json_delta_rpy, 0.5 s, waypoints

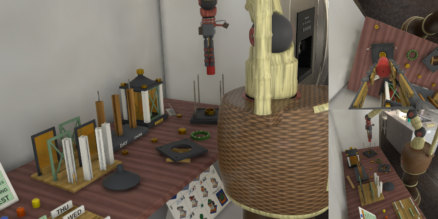R 547 -468 295, -1 0 -100, -42 91 0, 38. Base. Camera -477 1175 697, 60 -74 -31, -79 -61 -7

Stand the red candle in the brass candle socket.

{"arm": {"position": {"x": 11.7, "y": 1.5, "z": -148.2}, "rotation": {"roll": -0.1, "pitch": -0.6, "yaw": -0.1}, "grip": 0.20}, "base": {"forward": 0.1, "left": 0.2, "turn_left": 0.0}}
